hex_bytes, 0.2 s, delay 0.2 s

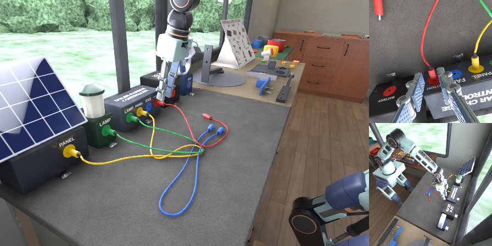R -55 255 709, -20 97 13, -49 1 -87, 28. Base. Camera 338, 2 46 89, 100 -3 0

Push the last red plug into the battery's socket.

9CD70976A84980D94BCB3800800800
